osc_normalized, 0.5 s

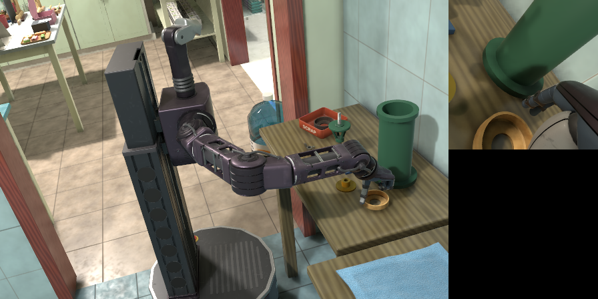R 543 -332 36, 0 0 -100, 86 51 0, 81, tips 12 -11 103, 20 89 104, 5 89 106, -8 34 55, -18 33 50. Base. Camera 205 -1309 856, -4 85 -53, 99 -4 -15

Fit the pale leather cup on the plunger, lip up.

[0.004, -0.002, -0.099, 0.000, 0.000, 0.000, -1.00, 0.000, 0.000, 0.000, 0.000, 0.000, 0.000, 0.000, 0.000, 0.000, 0.000, 0.000, 0.000, 0.000, 0.000, 0.000, 0.000, 0.000, 0.000]
